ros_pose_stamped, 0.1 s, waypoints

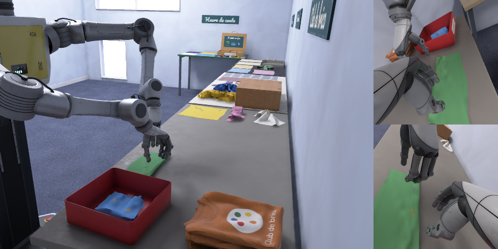R 666 31 87, -2 -2 -100, 48 88 -3, 46, tips 14 20 134, 25 82 135, 6 82 135, -12 82 131. L 585 158 89, -2 2 -100, -47 88 3, 45, tips 14 -20 134, 24 -81 135, 6 -82 135, -12 -82 131. Base. Camera 1108 -932 586, -30 90 -33, 95 32 3
right_pose: {position: {x: 0.6656, y: 0.0308, z: 0.0870}, orientation: {x: -0.245, y: -0.969, z: 0.013, w: 0.006}}
right_gripper: {position: 0.0456}
right_thumb: {thumb_x: 0.0136, thumb_y: 0.0200, thumb_z: 0.1340}
right_index: {index_x: 0.0245, index_y: 0.0818, index_z: 0.1350}
right_middle: {middle_x: 0.0063, middle_y: 0.0819, middle_z: 0.1352}
right_ring: {ring_x: -0.0116, ring_y: 0.0821, ring_z: 0.1314}
left_pose: {position: {x: 0.5850, y: 0.1580, z: 0.0888}, orientation: {x: 0.242, y: -0.970, z: -0.013, w: 0.005}}
left_gripper: {position: 0.0450}
left_thumb: {thumb_x: 0.0136, thumb_y: -0.0203, thumb_z: 0.1340}
left_index: {index_x: 0.0244, index_y: -0.0811, index_z: 0.1349}
left_middle: {middle_x: 0.0064, middle_y: -0.0819, middle_z: 0.1353}
left_ring: {ring_x: -0.0116, ring_y: -0.0825, ring_z: 0.1311}
base: {forward: 0.0000, left: 0.0000, turn_left: 0.000}

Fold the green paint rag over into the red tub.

right_pose: {position: {x: 0.6587, y: 0.0481, z: 0.0877}, orientation: {x: -0.149, y: -0.989, z: 0.000, w: 0.003}}
right_gripper: {position: 0.0452}
right_index: {index_x: 0.0245, index_y: 0.0819, index_z: 0.1350}
right_ring: {ring_x: -0.0115, ring_y: 0.0824, ring_z: 0.1314}
left_pose: {position: {x: 0.5658, y: 0.1406, z: 0.0883}, orientation: {x: 0.146, y: -0.989, z: -0.001, w: 0.001}}
left_gripper: {position: 0.0449}
left_thumb: {thumb_x: 0.0137, thumb_y: -0.0201, thumb_z: 0.1340}
left_index: {index_x: 0.0244, index_y: -0.0812, index_z: 0.1349}
left_middle: {middle_x: 0.0064, middle_y: -0.0821, middle_z: 0.1352}
base: {forward: 0.0000, left: 0.0003, turn_left: 0.000}
